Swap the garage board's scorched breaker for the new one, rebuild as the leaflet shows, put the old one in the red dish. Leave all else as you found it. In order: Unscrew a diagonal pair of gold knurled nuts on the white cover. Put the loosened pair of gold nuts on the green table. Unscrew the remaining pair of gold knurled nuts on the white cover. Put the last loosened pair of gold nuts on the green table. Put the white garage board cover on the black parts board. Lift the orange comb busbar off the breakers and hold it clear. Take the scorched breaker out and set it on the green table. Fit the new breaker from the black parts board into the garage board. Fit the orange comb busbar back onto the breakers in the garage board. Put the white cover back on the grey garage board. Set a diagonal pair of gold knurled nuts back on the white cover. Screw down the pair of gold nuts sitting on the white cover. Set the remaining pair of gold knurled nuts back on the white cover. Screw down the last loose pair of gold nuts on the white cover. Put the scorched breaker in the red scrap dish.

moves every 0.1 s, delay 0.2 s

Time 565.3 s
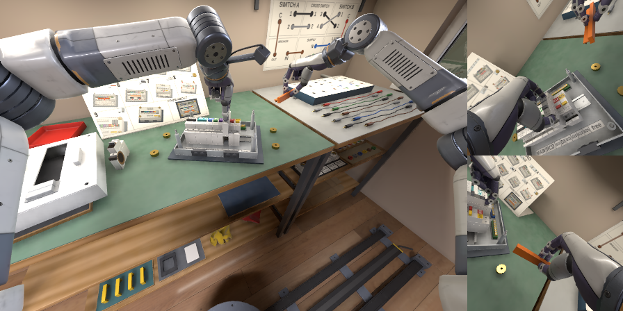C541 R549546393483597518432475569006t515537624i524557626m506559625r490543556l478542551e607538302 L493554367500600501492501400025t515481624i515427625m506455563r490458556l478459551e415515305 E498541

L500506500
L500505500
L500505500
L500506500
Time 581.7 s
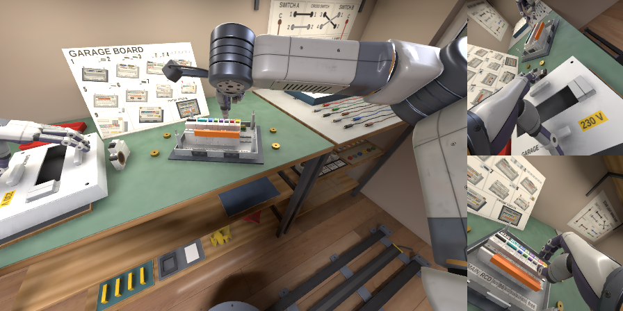C541 R497548362496596528492472596018t515530624i524563625m507563625r490539565l478539559e583519310 L384565321502600501417502445096t515536606i521370607m504370608r487369604l469375583e356551236 E498541

R550498531492481498500
R549498531492481497500r500500501
R548499530493481497500
R549499530494481496500
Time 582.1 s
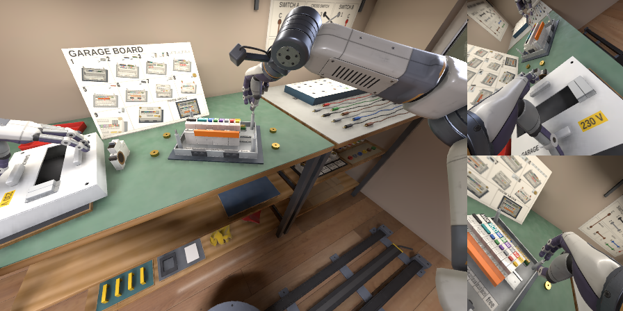C541 R515548372493598517470482593018t515530624i524563625m507563625r490540565l479539560e596525306 L384565321502600501417502445096t515536606i521370607m504370608r487369604l469375583e356551236 E498541

R549499530494481496500
R546498529494482495500
R541499526495483495500e489500508
R533499522497486496500
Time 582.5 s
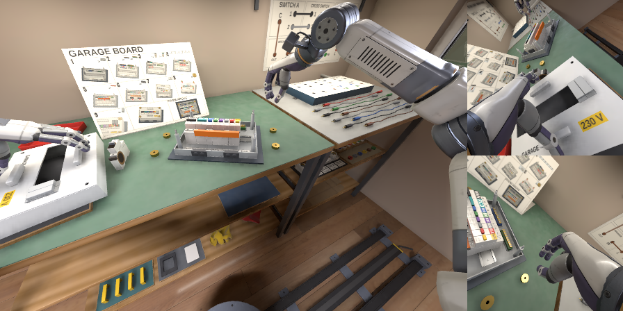C541 R535547384495600506445492583018t515530624i524563625m507563625r490540566l479539560e602532304 L384565321502600501417502445096t515536606i521370607m504370608r487369604l469375583e356551236 E498541

R525499516498490497500
R516500510499494497500
R508500505499497498500
R503500502500499499500
